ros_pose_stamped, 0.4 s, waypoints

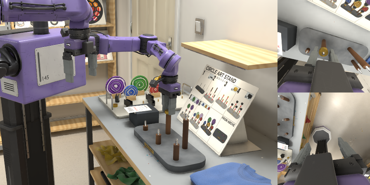R 404 -130 359, 0 0 -100, 0 -100 0, 94. L 489 279 134, 0 0 -100, 91 -42 0, 38. Base. Camera 1250 -943 665, -57 76 -30, 80 60 0
right_pose: {position: {x: 0.4041, y: -0.1298, z: 0.3585}, orientation: {x: -1.000, y: 0.000, z: 0.000, w: 0.000}}
right_gripper: {position: 0.0940}
left_pose: {position: {x: 0.4895, y: 0.2791, z: 0.1345}, orientation: {x: -0.842, y: -0.539, z: 0.000, w: 0.001}}
left_gripper: {position: 0.0382}
base: {forward: 0.0000, left: 0.0000, turn_left: 0.000}

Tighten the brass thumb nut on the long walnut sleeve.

right_pose: {position: {x: 0.4039, y: -0.1295, z: 0.3589}, orientation: {x: -1.000, y: 0.000, z: 0.000, w: 0.000}}
left_pose: {position: {x: 0.4888, y: 0.2788, z: 0.1345}, orientation: {x: -0.837, y: -0.547, z: -0.001, w: 0.000}}
left_gripper: {position: 0.0302}
